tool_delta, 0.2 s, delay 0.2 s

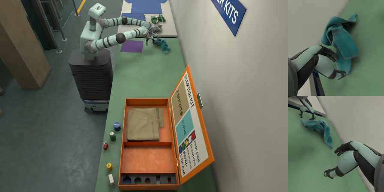R 69 1055 1697, 0 100 0, 90 0 43, 60, tips 13 3 104, 18 75 105, 4 75 105. L 142 1199 2010, 1 100 -1, -96 2 27, 42, tips 13 -12 105, 18 -66 105, 3 -67 105. Base. Camera 1238, 0 74 67, 100 0 0

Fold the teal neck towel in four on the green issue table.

R500500500t500500500i500500500m500500500 L499494510501500502499t500500499i500500500m500499500 B500500500
